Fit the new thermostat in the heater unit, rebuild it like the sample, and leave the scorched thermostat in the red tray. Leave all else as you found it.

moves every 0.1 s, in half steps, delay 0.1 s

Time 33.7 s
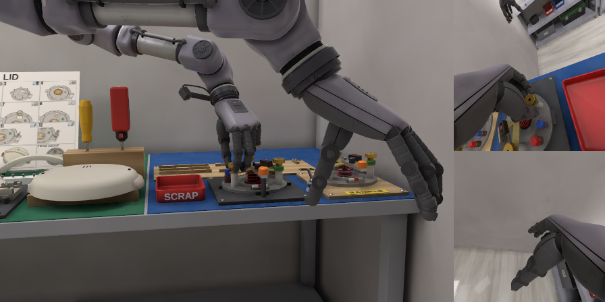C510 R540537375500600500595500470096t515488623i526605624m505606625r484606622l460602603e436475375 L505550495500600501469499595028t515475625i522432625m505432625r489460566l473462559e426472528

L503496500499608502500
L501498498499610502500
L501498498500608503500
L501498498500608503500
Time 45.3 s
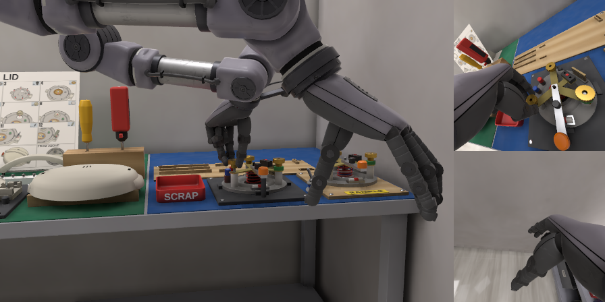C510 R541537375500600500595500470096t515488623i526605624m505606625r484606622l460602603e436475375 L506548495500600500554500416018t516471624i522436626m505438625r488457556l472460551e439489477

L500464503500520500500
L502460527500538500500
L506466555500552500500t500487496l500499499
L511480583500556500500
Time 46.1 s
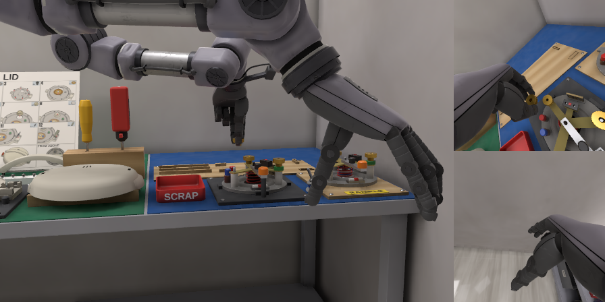C510 R540537375500600500595500470096t515488623i526605624m505606625r484606622l460602603e436475375 L509540523500600500490500400018t515471624i522436626m505438626r488457556l472460550e425485506

L513520597500548500500
L508552569501534498500
L502580537500518497500
L500584510498506499500
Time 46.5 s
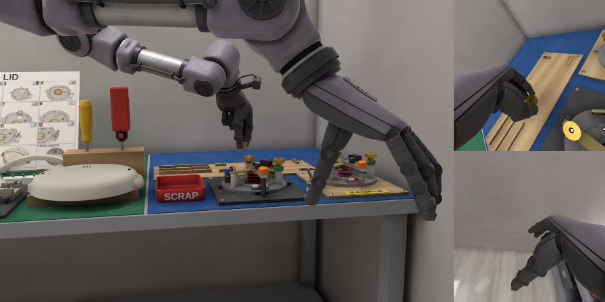C510 R541537375500600500595500470096t515488623i526605624m505606625r484606622l460602603e436475375 L511550538500600500465500406018t515471624i522436626m505438626r488457556l472460550e423480517

L500568503
L501546498
L498528499
L498512499
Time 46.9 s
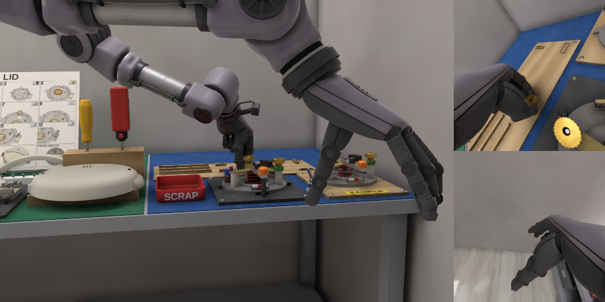C510 R541537374500600500595500470096t515488623i526605624m505606625r484606622l460602603e436475375 L511561538500600500464500407018t515471624i522436626m505438626r488457556l472460550e426482511

hold
hold
Lt501492498i500505498m500504498
Lt500497500i500502500m500501500
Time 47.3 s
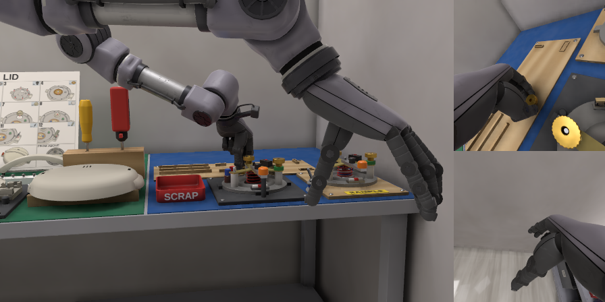C510 R541537375500600500595500470096t515488623i526605624m505606625r484606622l460602603e436475375 L511561538500600500465500407019t515471624i522436625m505438625r488457556l472460550e426483511

Lt500501500i500499500m500499500
hold
Li500499500m500499500
Lt500501500i500499500m500499500
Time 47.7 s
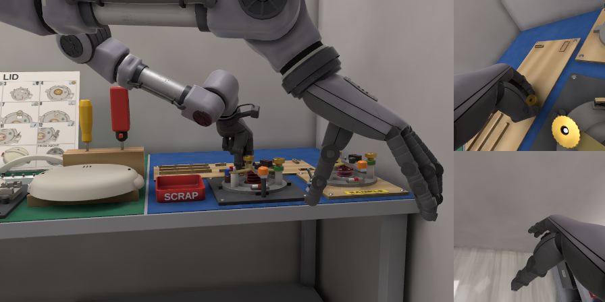C510 R541537375500600500595500470096t515488623i526605624m505606625r484606622l460602603e436475375 L511561538500600500465500406022t515473624i522435626m505437626r488457556l472460550e426483511

Lt500503500i500497500m500497500
Lt500505500i501495500m500493500r500501503l500501503
Lt500504500r500502506l501502505
Lt500501500i500498500r500503506l501502506
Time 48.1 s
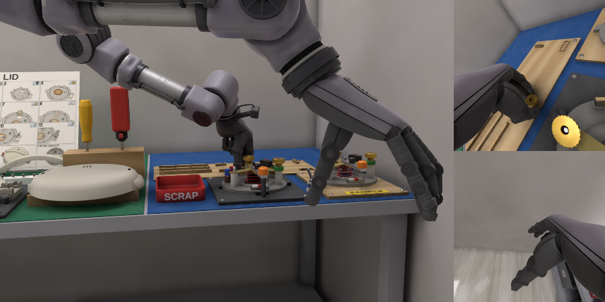C510 R541537375500600500595500470096t515488623i526605624m505606625r484606622l460602603e436475375 L511561538500600500465500406032t515477625i523430626m505431626r488459559l473461553e426483511

Lm500499500r500501506l500501505
Lr500500504l500501504
L500496500r500500503
L500478500
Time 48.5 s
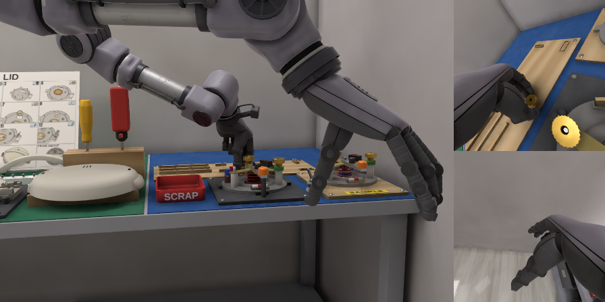C510 R541537375500600500595500470096t515488623i526605624m505606625r484606622l460602603e436475375 L511561538500600500465500406032t515477625i523430626m505430626r489460565l473463559e426483511

L499458502r500500501
L500434503500502500500
L502420497500508500500
L508424486500536500500
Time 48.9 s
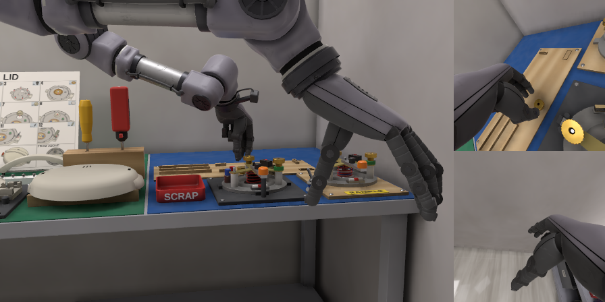C510 R541537375500600500595500470096t515488623i526605624m505606625r484606622l460602603e436475374 L511548538500600500462500407032t515477625i523430626m505430626r489460566l473463559e422478519

L513442472500566500500
L515468464499582502500
L517490460499590502500
L518500459500596500500
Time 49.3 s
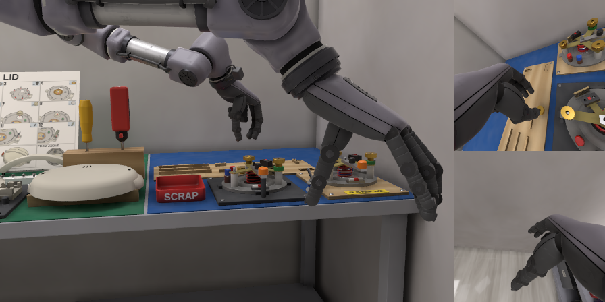C510 R541537375500600500595500470096t515488623i526605624m505606625r484606622l460602603e436475374 L515540531499600500418500443032t515477625i523430626m505430626r489460566l473463559e416470530

L519502462498596499500
L519500462498592499500
L519498464498590499500
L519500464498586499500
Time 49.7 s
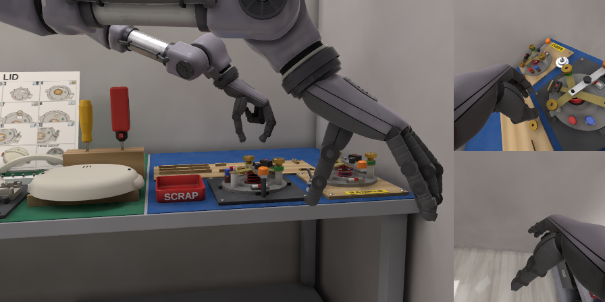C510 R540537375500600500595500470096t515488623i526605624m505606625r484606622l460602603e436475375 L518540522499600500400499509032t515477625i523430626m505430626r489460566l473463559e419463537

L520500467500582500500
L518500469500580500500
L520498467499582502500
L518498466499584502500
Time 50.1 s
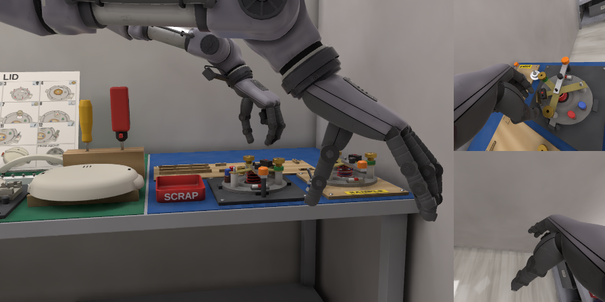C510 R540537375500600500595500470096t515488623i526605624m505606625r484606622l460602603e436475375 L522540515499600501423499564032t515477625i523430626m505430626r489460566l473463559e430461538

L519500462497588500500
L521500458497594500500
L522498457497596500500
L521498458499594502500
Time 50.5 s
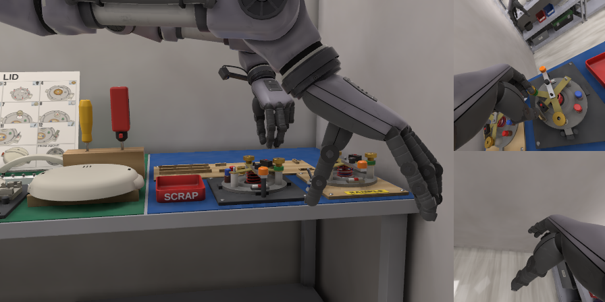C510 R541537375500600500595500470096t515488623i526605624m505606625r484606622l460602603e436475375 L526540507501600500481500598032t515477625i523430626m505430626r489460566l473463559e448468526

L520500460500590503500
L518502463502582501500
L513506470499562502500
L506510482500538503500
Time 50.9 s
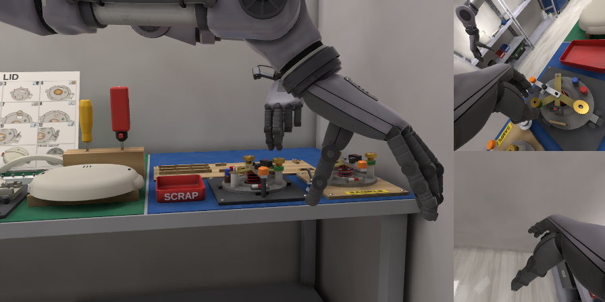C510 R541537374500600500595500470096t515488623i526605624m505606625r484606622l460602603e436475375 L529541500501600500538500593032t515477625i523430626m505430626r489460566l473463559e467469507

L503508490502518501500
L501504496502506501500
hold
hold
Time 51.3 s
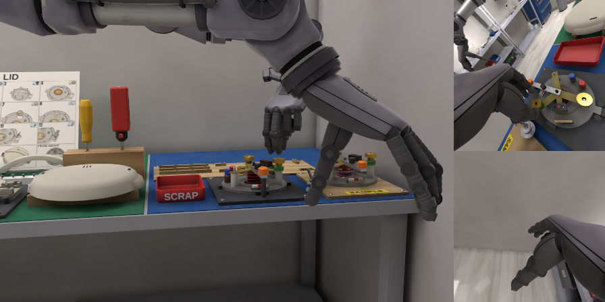C510 R541537375500600500595500470096t515488623i526605624m505606625r484606622l460602603e436475375 L530542499500600500546500589032t515477625i523430626m505430626r489460566l473463559e471468502

L501516498t500499500i500501500m500501500
L501532498
L501532496t500499500
L501526498
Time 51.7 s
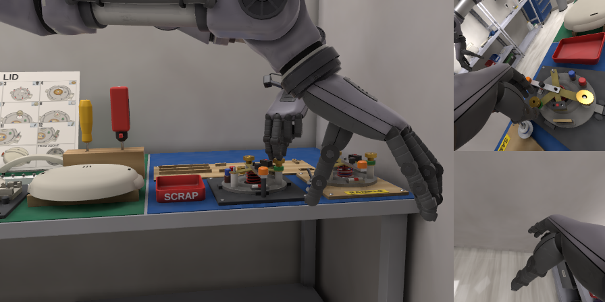C510 R541537375500600500595500470096t515488623i526605624m505606625r484606622l460602603e436475375 L530547498500600500545500589030t515476624i522431626m505431626r489460566l473463559e474466499

L500514500
hold
hold
hold
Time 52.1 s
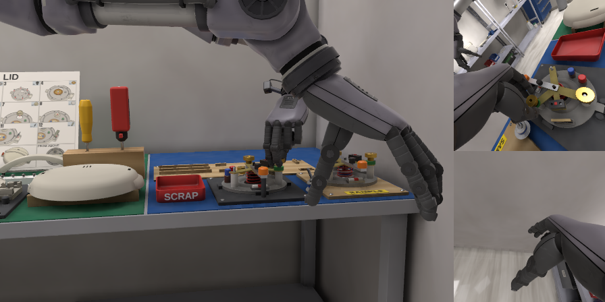C510 R541537375500600500595500470096t515488623i526605624m505606625r484606622l460602603e436475375 L530548498500600500545500589030t515476624i522431626m505431626r489460566l473463559e476465497

Lt500498500i500503500m500503500
Lt500495500i499506500m500506500
L500500500500498500500t500495500i499506500m500506500
Lt500495500i499506500m500506500
L500500500500498500500t500501500i500502500m500506500
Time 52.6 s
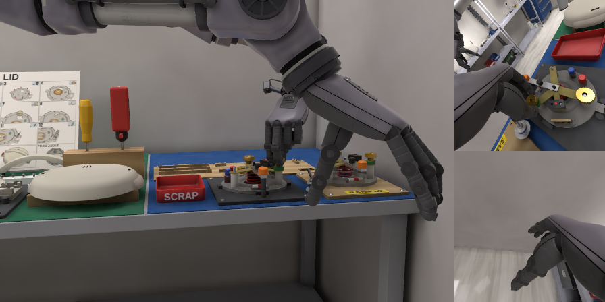C510 R541537375500600500595500470096t515488623i526605624m505606625r484606622l460602603e436475375 L530548498500600500545500589021t515472625i522436626m505437626r489460566l473463559e476466498

L500500500500496500500t500496499i500504499m500502499
L500500500500490500500t501488496i499507497m500505497r500500498l500500499
L502502501500476500500t502480494i499510497m500507496r500500497l500500497
L502502504501442498500t502484496i499508498m500506497r500500497
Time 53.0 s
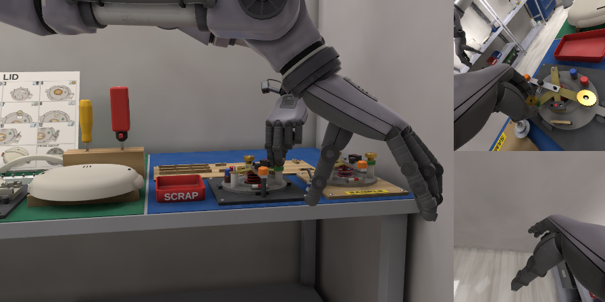C510 R541537375500600500595500470096t515488623i526605624m505606625r484606622l460602603e436475375 L530549498500600500536500593018t514471624i522437625m505438625r489460564l473463558e472467500

L500500503501410498500r500500497l500500498
L497500500498396499500t502485496i499511497m500507497r500500497l500500498
L498500499497392498500t503483495i499512496m500509497r500500497l500500498
L498500499498394499500t503480494i499512496m500509496r500500497l500500498
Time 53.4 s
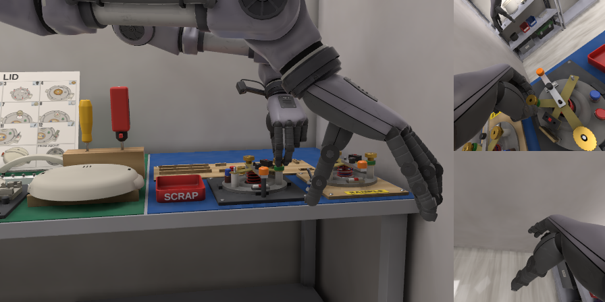C510 R541537375500600500595500470096t515488623i526605624m505606625r484606622l460602603e436475374 L530549498499600501466499594018t514471624i522437626m505438625r489460560l473463555e449474516

L497502500498394499500r500499497l500499498
L498502499500398497500l500499498
L498500499500398497500r500499498l500499498
L498500499500402497500
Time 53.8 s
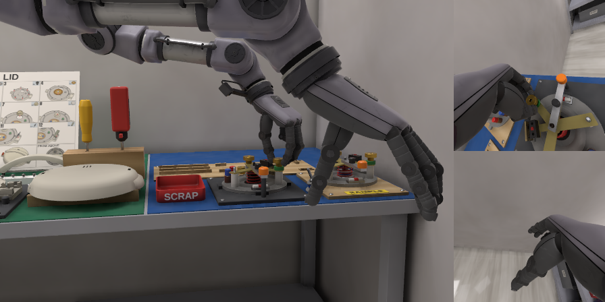C510 R541537375500600500595500470096t515488623i526605624m505606625r484606622l460602603e436475374 L530548498499600500410499543018t514470624i522437626m505438625r488459557l473462552e431479516

L498500499501404498500
L498500499501400498500t504480493r500499499l500499499
L500500500503396500500
L500500500503392500500
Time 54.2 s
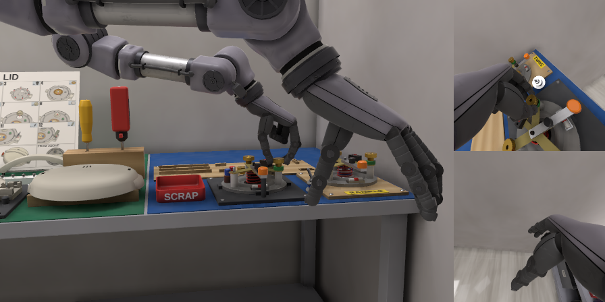C510 R540537375500600500595500470096t515488623i526605624m505606625r484606622l460602603e436475375 L530549498499600499405499469018t514470624i522437626m505438625r488458556l472461551e426487500

L501500498503392500500
L501500498503390500500
L501500498502392501500
L500500500502392501500
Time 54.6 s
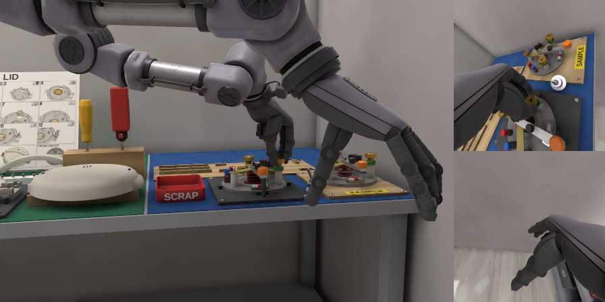C510 R540537375500600500595500470096t515488623i526605624m505606625r484606622l460602603e436475375 L530549498501600499456499410018t514470624i522437626m505439625r488458556l472460551e437489484

L500500500502390501500
L501500498502390504500
L501500498500390503500
L500500500500392503500
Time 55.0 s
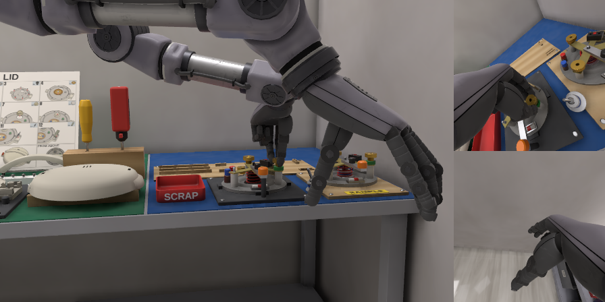C510 R541537375500600500595500470096t515488623i526605624m505606625r484606622l460602603e436475375 L530549498501600499536499407018t514470624i522437626m505439625r488458556l472460551e458482475

L500500500500392503500
L500498500500414503500t505480494i499512496m500508497r500499500l500499500
L500498500500460503500
hold
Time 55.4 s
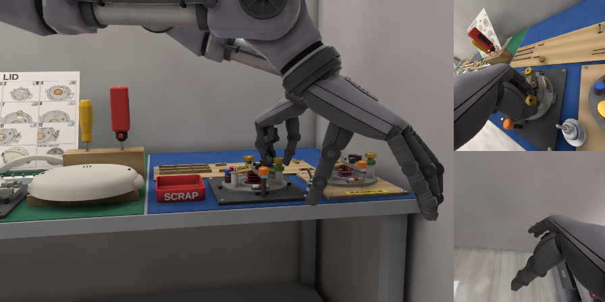C510 R541537375500600500595500470096t515488623i526605624m505606625r484606622l460602603e436475375 L530549498501600500581500441018t515471624i522437626m505439625r488457556l472460551e475470473

L498498499499498502500t504483495i499511497m500506498
Lt503486496i499509497m500504498
hold
L499500502500502500500t501493498i500505498m500502499
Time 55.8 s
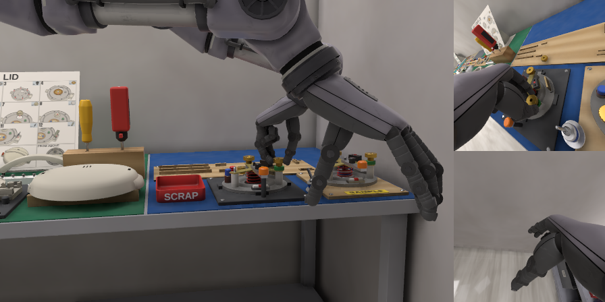C510 R541537375500600500595500470096t515488623i526605624m505606625r484606622l460602603e436475375 L530548498500600500582500442018t516471624i522437626m505439625r488457556l472460551e476470473

Lt499500500i500501500m500501500
L500500500500508500500i500499500m500499500
L500500500500518500500t500500499
L500500500500542500500t501500500i500499500m500499500
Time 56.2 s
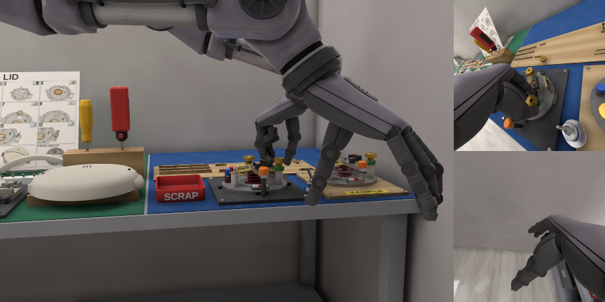C510 R541537375500600500595500470096t515488623i526605624m505606625r484606622l460602603e436475375 L530548498500600500577500436022t515473624i522435626m505437625r488457556l472460551e474472473

L500502500500576500500t500501500i500499500m500499500
L498502499500600500500t500504500i500496500m500496500
L498500499501608498500t500503500m500496500
L500500500501610498500t500501500i500497500m500496500r500501502l500501502
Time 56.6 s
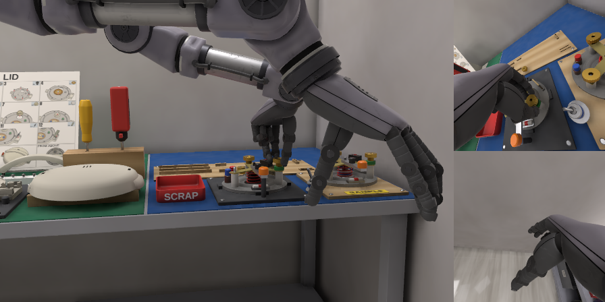C510 R541537375500600500595500470096t515488623i526605624m505606625r484606622l460602603e436475374 L530548498500600499521499402028t516476624i522432626m505434625r488457556l472460551e455484475

L500500500501606498500r500502506l501502505
L499500502501608498500t499499500r500503507l501502506
L499500502500608500500i500501500r500502506l500501505
L502500501498606499500r500501504l500501503
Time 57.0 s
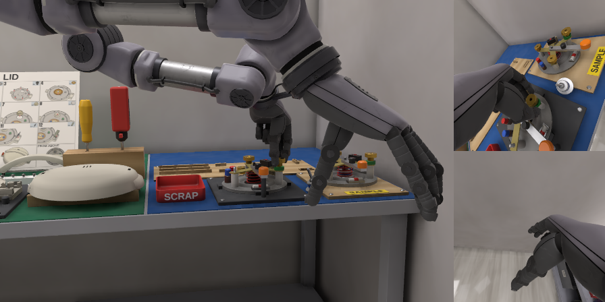C510 R540537375500600500595500470096t515488623i526605624m505606625r484606622l460602603e436475374 L529549498499600500443500418029t515475624i522431626m505432625r489460563l473462557e435489485

L503500500498606499500t500499500r500500503l500500502
L500500500498610499500
L500500500498608499500l500500501
L500498503498604499500
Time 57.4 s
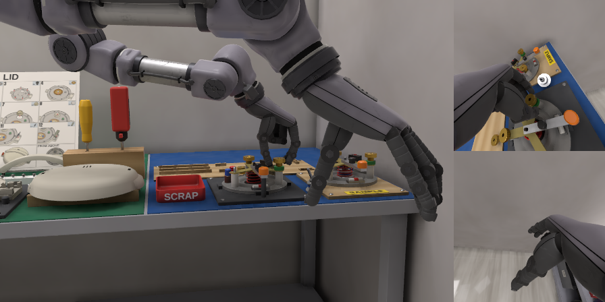C510 R540537375500600500595500470096t515488623i526605624m505606625r484606622l460602603e436475374 L529549498499600501401499484028t515475624i522432626m505432625r489460566l473462559e426486502

L502498501497602500500
L503498502497602500500
L503498502497598500500
L502498501497598500500
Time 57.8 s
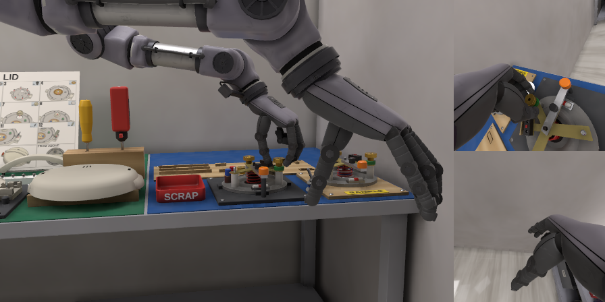C510 R540537375500600500595500470096t515488623i526605624m505606625r484606622l460602603e436475375 L529549498500600502417499556028t515475624i522432626m505432625r489460566l473462559e433478517

L503498500497600500500
L503498500496606502500
L503498500498606503500
L503496500499608502500
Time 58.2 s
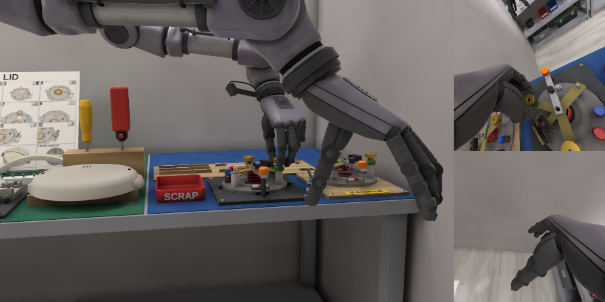C510 R541537375500600500595500470096t515488623i526605624m505606625r484606622l460602603e436475375 L529549499501600502481499598028t515475624i522432626m505432625r489460566l473462559e452474514

L503496500499606502500
L501496498499596504500
L499496494499560504500
hold
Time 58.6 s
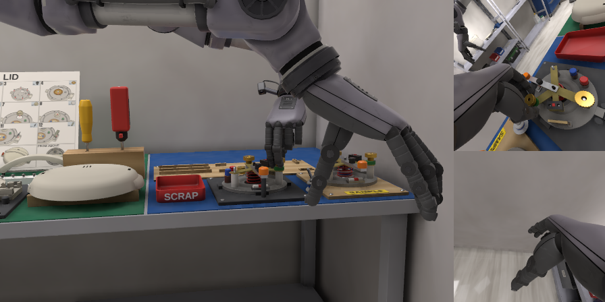C510 R541537374500600500595500470096t515488623i526605624m505606625r484606622l460602603e436475375 L530549498501600500544500590028t515475624i522432626m505432625r489460566l473462559e474466498

L496498502500504503500
L500498500
hold
Lt500499500i500503500m500502500
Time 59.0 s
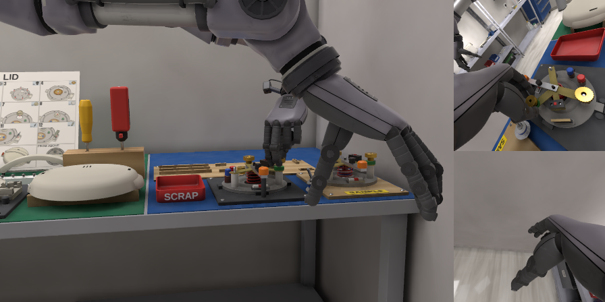C510 R541537375500600500595500470096t515488623i526605624m505606625r484606622l460602603e436475375 L530548498500600500546500589028t515475624i522432626m505432625r489460566l473462559e476466498

Lt500495500i499506500m500505500
L500500500500498500500i499506500
Lt500501500i499507500m500505500
L500500500500498500500t500501500i500502500m500505500
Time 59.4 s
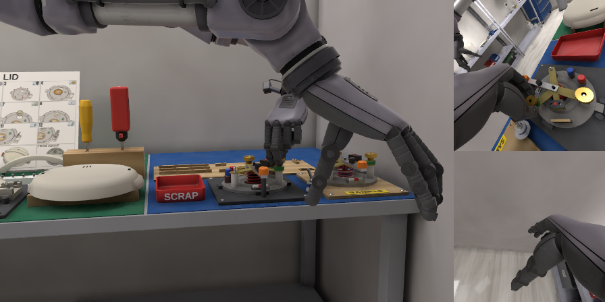C510 R541537375500600500595500470096t515488623i526605624m505606625r484606622l460602603e436475375 L530548498500600500545500589022t515473625i522437626m505436625r489460566l473462559e475466498

Lt500495499i500503499m500501500
L502500501500496500500t501488498i500504498m500501499r500500498l500500499
L500500500500488500500t501484496i499507497m500504497r500500497l500500497
L500500500500476500500i499508497m500505497r500500497
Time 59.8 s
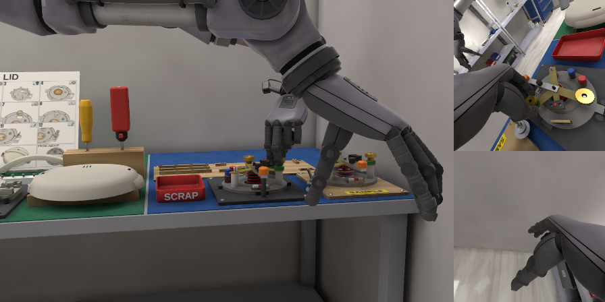C510 R541537375500600500595500470096t515488623i526605624m505606625r484606622l460602603e436475375 L530548498500600500541500591019t515472625i522437626m505437625r489460564l473462558e474467499

L502502501501444498500i499509498m500506498r500500497l500500498
L502500501501410498500t502486496r500500497l500500498
L500500500498394499500i499510497r500500497l500500498
L500500500498394499500
